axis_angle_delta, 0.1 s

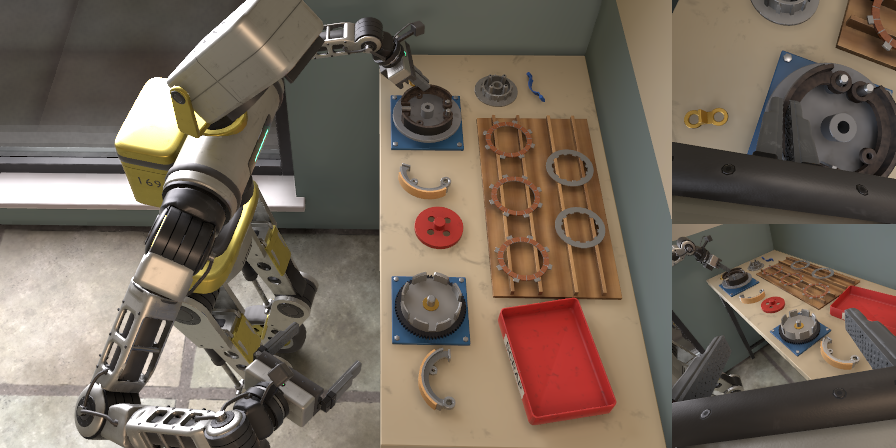R 305 -311 311, 37 89 -28, 93 -36 7, 110. L 316 520 72, 59 22 -77, 34 -94 0, 5. Base. Camera 483 -820 1435, -16 54 -82, 97 25 -2

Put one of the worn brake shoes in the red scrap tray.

right position: 0.0 0.0 0.0
left position: -0.1 0.0 2.6; rotation: -0.26 -0.37 -0.89 0.2; gripper: 0.0
base: 0.0 0.0 0.0
